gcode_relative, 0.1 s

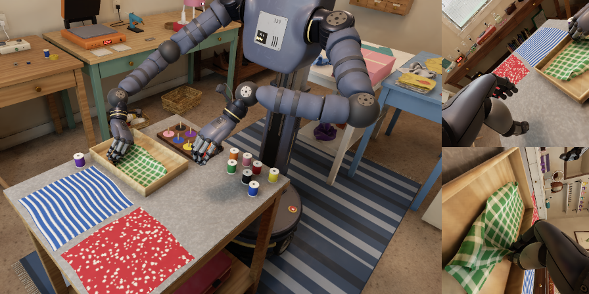R 694 -174 804, 57 5 -82, -2 100 5, 0, tips 15 39 125, 21 51 126, 4 45 124, -12 47 122, -28 49 109. L 552 134 933, 8 -5 -100, -99 14 -9, 63, tips 15 -8 124, 21 -85 126, 4 -85 125, -13 -85 122, -28 -88 109. Base. Camera 1101 669 1525, -61 -53 -59, -69 72 7

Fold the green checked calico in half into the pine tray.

T1 G91 G1 X-0.3 Y0.3 Z4.2 A0.0 B0.0 C0.0 S0.1
T2 G91 G1 X-0.5 Y1.5 Z1.1 A-0.3 B-0.4 C0.0 S62.5
